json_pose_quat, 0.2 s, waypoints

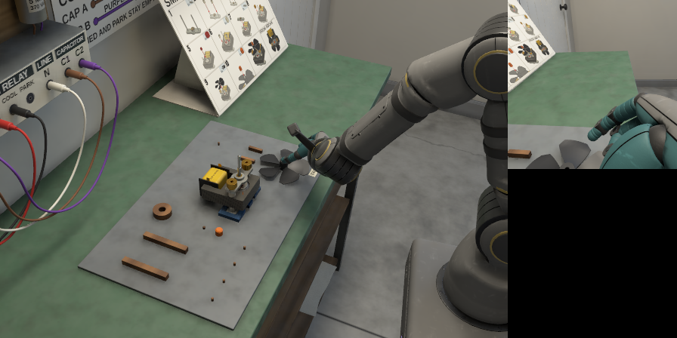R 425 -225 934, 69 -28 -67, -38 -93 -1, 33, tips 13 7 105, 13 70 105, 5 36 62. Base. Camera 296 652 1608, 18 -75 -63, -96 -26 3
{"arm": {"position": [0.425, -0.225, 0.934], "rotation": [0.076, 0.896, -0.177, 0.399], "gripper": 0.033, "thumb": [0.013, 0.007, 0.105], "index": [0.013, 0.070, 0.105], "middle": [0.005, 0.036, 0.062]}, "base": [0.000, 0.000, 0.000]}

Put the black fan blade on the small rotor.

{"arm": {"position": [0.424, -0.224, 0.917], "gripper": 0.021, "thumb": [0.013, 0.017, 0.105], "index": [0.013, 0.065, 0.105]}}
